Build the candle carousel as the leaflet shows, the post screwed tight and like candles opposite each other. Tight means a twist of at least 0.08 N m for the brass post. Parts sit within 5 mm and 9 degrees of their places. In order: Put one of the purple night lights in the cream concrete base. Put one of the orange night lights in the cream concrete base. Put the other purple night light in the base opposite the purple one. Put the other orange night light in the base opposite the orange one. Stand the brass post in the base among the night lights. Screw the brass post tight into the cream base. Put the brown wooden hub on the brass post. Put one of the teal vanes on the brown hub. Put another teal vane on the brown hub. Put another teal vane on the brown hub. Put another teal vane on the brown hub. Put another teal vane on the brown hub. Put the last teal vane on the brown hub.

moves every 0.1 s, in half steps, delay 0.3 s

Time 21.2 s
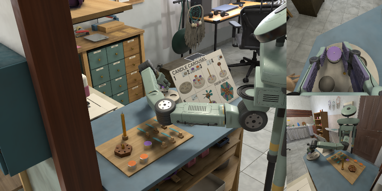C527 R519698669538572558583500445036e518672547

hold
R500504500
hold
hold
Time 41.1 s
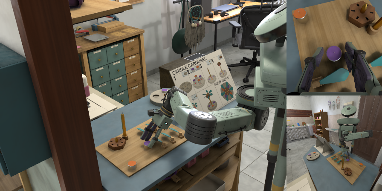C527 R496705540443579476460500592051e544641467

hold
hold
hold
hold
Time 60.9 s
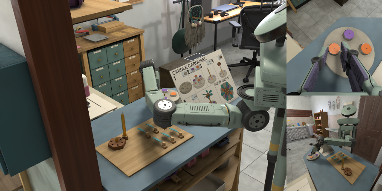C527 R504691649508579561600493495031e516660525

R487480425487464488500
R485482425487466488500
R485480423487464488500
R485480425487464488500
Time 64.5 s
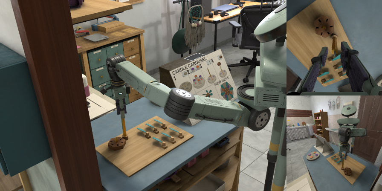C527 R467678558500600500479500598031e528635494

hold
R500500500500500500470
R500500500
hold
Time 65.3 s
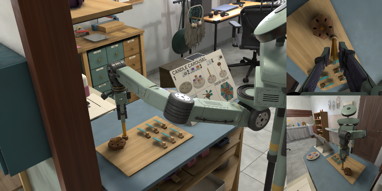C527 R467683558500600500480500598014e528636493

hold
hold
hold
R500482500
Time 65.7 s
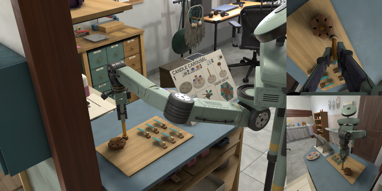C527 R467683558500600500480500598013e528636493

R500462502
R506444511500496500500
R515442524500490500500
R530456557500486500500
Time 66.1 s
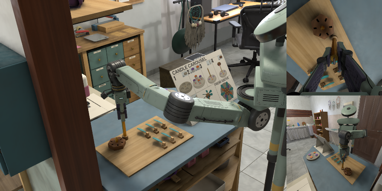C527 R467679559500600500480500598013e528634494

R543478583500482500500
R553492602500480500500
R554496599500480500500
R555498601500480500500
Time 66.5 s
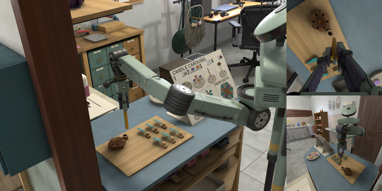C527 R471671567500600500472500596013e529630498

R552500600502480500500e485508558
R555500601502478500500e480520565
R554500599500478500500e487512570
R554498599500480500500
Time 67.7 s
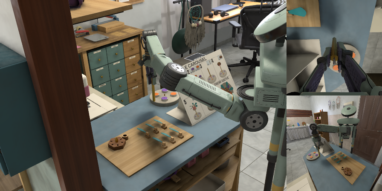C527 R505670630500600499433500574013e527627543

R545504581502484502500
R529510555502488500500
R517512535502492500500
R507510515
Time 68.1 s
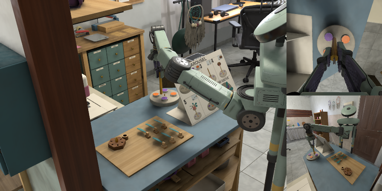C527 R516671650500600499424500565013e533628562

R503506505
hold
hold
hold
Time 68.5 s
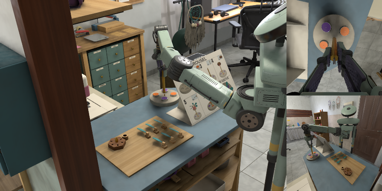C527 R519673657500600500420500561013e536630570

hold
R502504500
R504508499
R504510499498500500500
R502510498
R502510500
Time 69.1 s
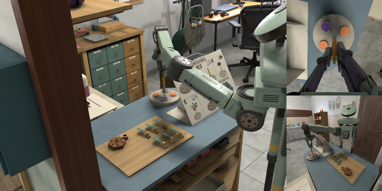C527 R519674657500600501421500561013e536630570

R500510500
R500510500
hold
hold
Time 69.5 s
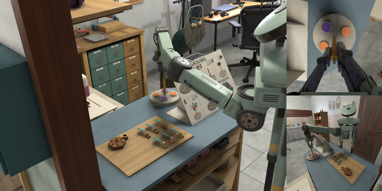C527 R519676657500600500420500561013e535631569

hold
R500500500500526500500
R500500500500556500500
R500500500500584500500
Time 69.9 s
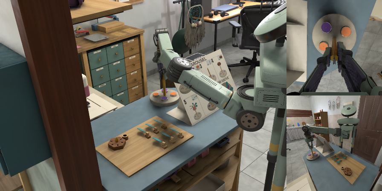C527 R519677657500600500420500561013e535632569

R500500500500600500500
R500500500500608500500
R500500500500610500500
R500500500500612500500
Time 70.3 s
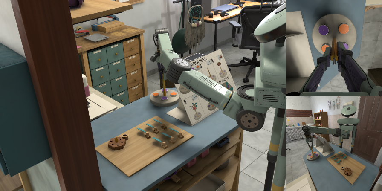C527 R519677657500600500446500584013e534633569

R500500500500614498500
R500500500500614498500
R500500500500610500500
R502500500500612500500
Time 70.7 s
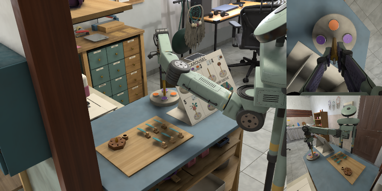C527 R519677657500600500531500595013e533636570

R500500500500610500500
R500500500500612500500
R500500500500610500500
R500500500500610500500
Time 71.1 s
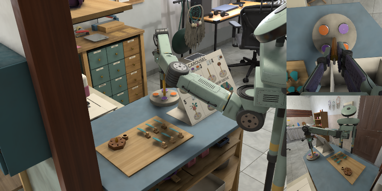C527 R519677657500600500590500544013e532638570

R502500500500612500500
R502500500500612500500
R500500500500612498500
R500500500500614500500
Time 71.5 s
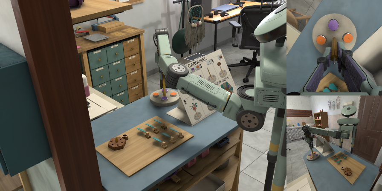C527 R519678657500600500597500476013e532639570

R502500500500612500500
R500500500498612500500
R500500500498610500500
R500500500500610500500
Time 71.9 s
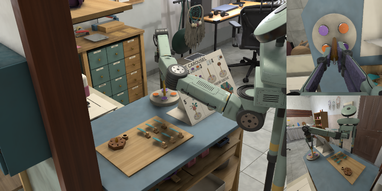C527 R519678657500600500541500409013e531641571

R500500500500612500500
R500500500498612500500
R500500500498608500500
R500500500500594500500
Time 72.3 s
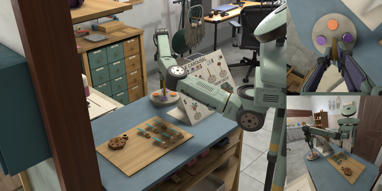C527 R519678657500600500473500404013e531642571

R500502500500572500510
R500502500500542500500
R500502500500516500500
hold
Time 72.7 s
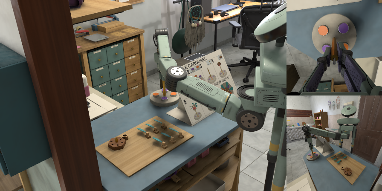C527 R519678657500600500415500448013e531643571

R500500500500496500500
R500500502500472500500
R500500502500446500500
R502500500500418500500
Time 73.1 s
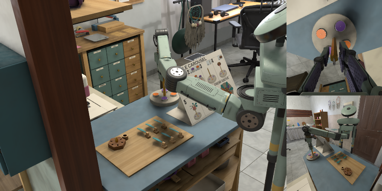C527 R519678657500600500406500465023e531644571

R500500498500400500500
R500500498500392500500
R500500500500390500500
R500500500500390500500
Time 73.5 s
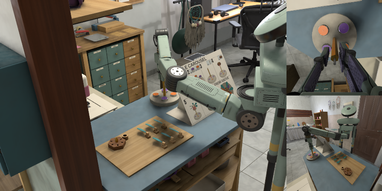C527 R519678657500600500424500435023e531643571

R500500500500390500500
R500500500500388500500e500500502
R500498500500392500500
R500500500500388500500
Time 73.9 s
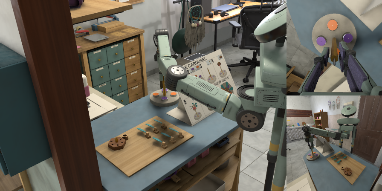C527 R519678657500600500503500400023e531641571

R498500500500388500500
R500500500500392500500
R500500500500390500500
R500500500500390500500
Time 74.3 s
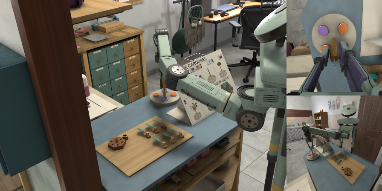C527 R519678657500600500573500432023e532641571

R500500500500390500500
R500500500500392500500
R500500500500388502500
R500498500500390500500
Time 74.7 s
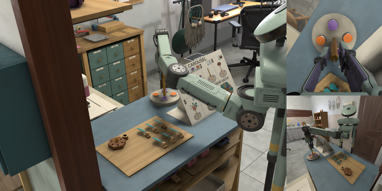C527 R519678657500600500600500495023e532639570

R500500500500388500500
R500500500500390500500
R500500500500392500500
R500500500500392500500
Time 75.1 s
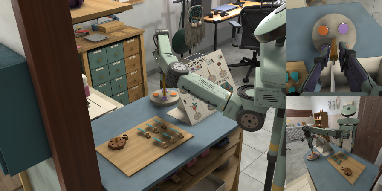C527 R519678657500600500574500567023e532637570

R500500500500388500500
R500500500500390500500
R500500500500392500500
R500500500500408500500
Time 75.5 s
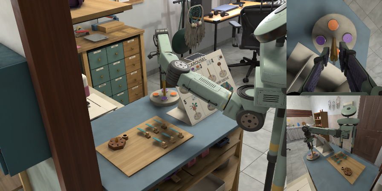C527 R519678657500600500504500600023e533635570

R500500500500428500500
R500500500500458500500
hold
hold
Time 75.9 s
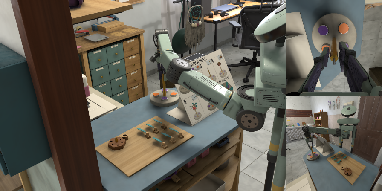C527 R519678657500600500431500572023e534632569

hold
R500500500500500500477
hold
hold
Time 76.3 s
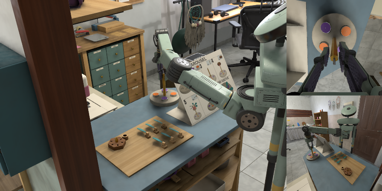C527 R519678657500600500423500563023e534632569

hold
hold
hold
hold
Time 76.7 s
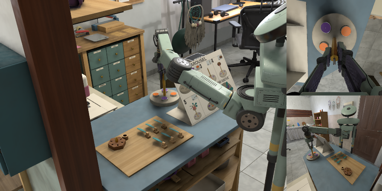C527 R519678657500600500422500563014e534632569

hold
R500500500500514500500
R500498500500540500500
R500500500500570500500
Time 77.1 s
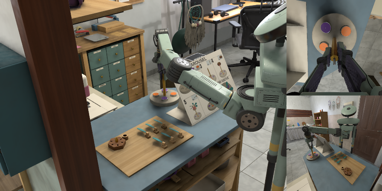C527 R519678657500600500423500563013e534632569

R500500500500592500500
R500500500500604500500
R500500500500610500500
R500500500500612500500
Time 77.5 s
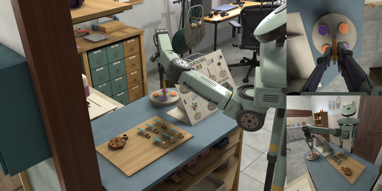C527 R519678657500600500457500590013e534634569

R500500500500610500500
R500500500500612500500
R500500500500612498500
R500500500500610498500
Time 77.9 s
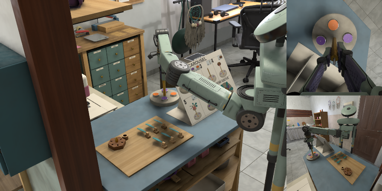C527 R519678657500600500534500594013e533636569

R500500502500610500500
R500500502500612500500
R500500502500612500500
R500500500500608500500
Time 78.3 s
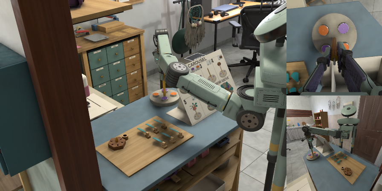C527 R519678657500600500586500550013e532638570

R500500500500608500500
R502500500500610500500
R502500502500610500500
R502500500500612498500
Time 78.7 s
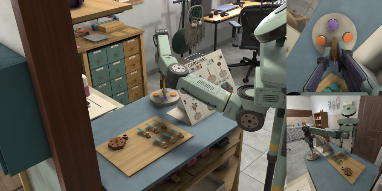C527 R519678657500600500596500473013e532639570

R502500500500610498500
R502500500500612500500
R502500500500610500500
R502500500500610500500
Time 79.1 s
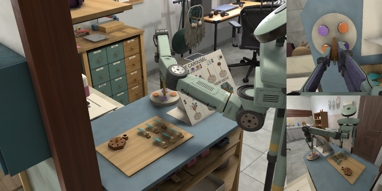C527 R519678657500600500539500408013e531641571

R502500500500610500500
R502500500500610500500
R502500500500610500500
R502500500498602500500
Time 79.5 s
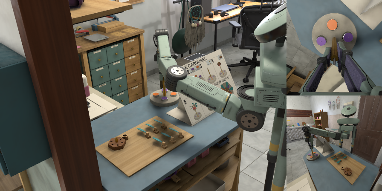C527 R519678657500600500471500404013e531642571

R500500500498586500500
R500500498500556498510
R500500498500526498500
hold
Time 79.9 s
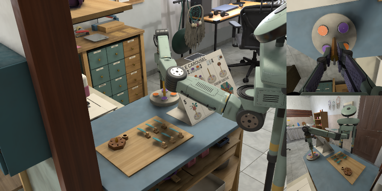C527 R519678657500600500410500456013e531644571

R500500500500500500500
hold
hold
R500500500500486500500
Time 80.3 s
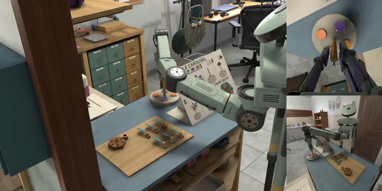C527 R519678657500600500406500467023e531644571

R500500502500460500500
R500500500500432500500
R500500500500410500500
R500500500500394500500
R500500500500390500500
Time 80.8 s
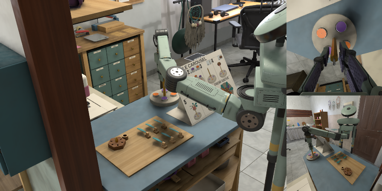C527 R519678657500600500411500455023e531644571

R500500500500390500500e500498498
R500500500500390500500
R500500500500392500500
R500498500500390500500
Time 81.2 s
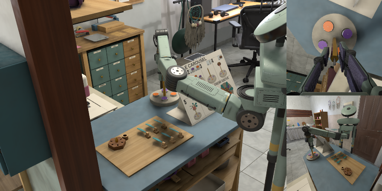C527 R519678657500600500471500404023e531642571

R500500500500388500500
R500500500500392500500
R500500500500390500500
R500500498500388500500
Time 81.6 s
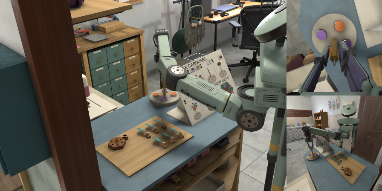C527 R519678657500600500539500408023e531641571

R500500498500390500500
R500500500500390500500
R500500502500392500500
R500500500500390500500
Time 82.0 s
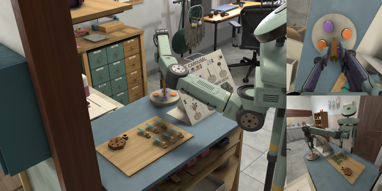C527 R519678657500600500593500463023e532640570

R500498500500388500500e500498500
R500500500500390500500
R500502500500390500500
R500500500500390500500
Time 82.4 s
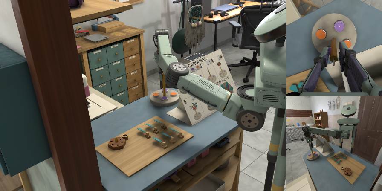C527 R519678657500600500587500549023e532638570

R500498500500390500500
R500500500500390500500
R500500500500392500500
R500500500500390500500
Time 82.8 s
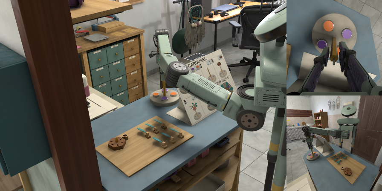C527 R519678657500600500535500593023e532637570

R500500500500400500500
R500500500500418500500
R500500500500442500500
R500500500500472500500
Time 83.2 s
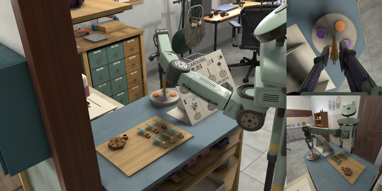C527 R519678657500600500458500591023e533634569

R500500500
hold
hold
R500500500500500500477
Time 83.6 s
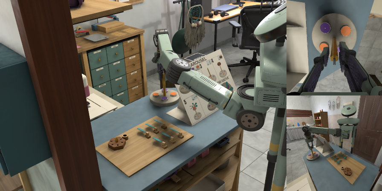C527 R519678657500600500424500565023e534633569

hold
hold
hold
hold
hold
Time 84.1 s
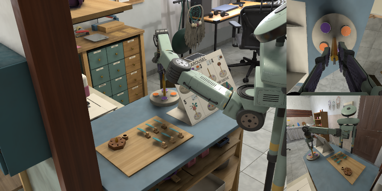C527 R519678657500600500424500565015e534633569

hold
hold
R500500500500514500500
R500500500500540500500
